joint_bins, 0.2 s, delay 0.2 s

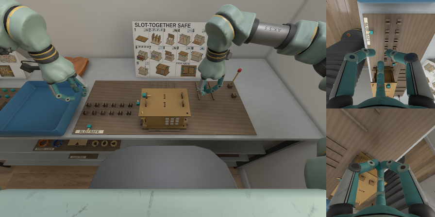R joints 97 37 -91 108 -123 117 20, 467 -178 171, -3 -7 -100, -98 -19 4, 10, tips 0 -15 147, 6 4 144, -14 9 147. L joints 93 62 -80 115 -128 127 39, 426 326 197, 0 0 -100, 87 50 0, 29, tips 0 22 147, 20 -11 147, -19 -11 146. Torso joints 376. Base. Head 0 54. Camera 99 1 561, 58 0 -82, 0 -100 0

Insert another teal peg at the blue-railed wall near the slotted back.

124 126 127 128 126 124 128 0 128 128 128 128 127 128 128 128 128 128 128 128 128 128 128 128 51 128 128 128 128 128 128 128 128 128 128 128 128 128 128 128
